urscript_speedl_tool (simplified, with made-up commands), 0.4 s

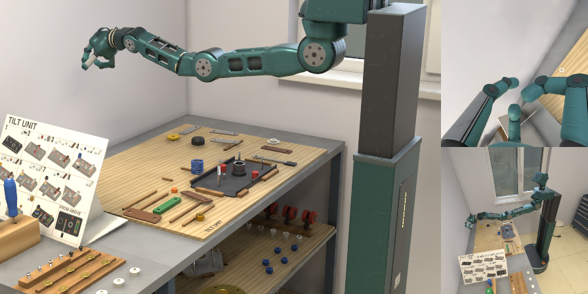R -438 474 2187, -64 68 36, 51 72 -46, 10, tips 0 0 153, 17 10 112, -17 10 113. Base. Camera 1629, 0 33 95, 100 0 0

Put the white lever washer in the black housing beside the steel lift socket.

speedl(in_tool([0.011, 0.071, 0.067, 0.00, 0.00, 0.00]), a=5)
rq_move(237)
set_thumb([0.000, 0.000, 0.000])
set_index([0.000, 0.000, 0.000])
set_middle([0.000, 0.000, 0.000])
set_base([0.000, 0.000, 0.000])
